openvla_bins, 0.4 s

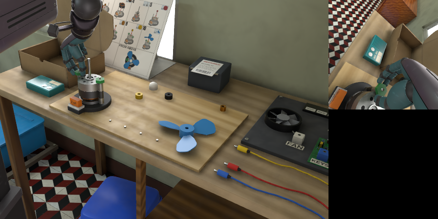R -264 -119 1112, 15 85 50, -73 -25 63, 23, tips 14 26 125, 24 63 126, 6 65 126, -10 40 66, -22 39 60. Base. Camera 583, 3 -86 -51

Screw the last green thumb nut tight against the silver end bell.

127 128 129 126 177 157 10 132 158 115 126 118 123 127 113 122 128 128 126 128 128 126 128 128 128
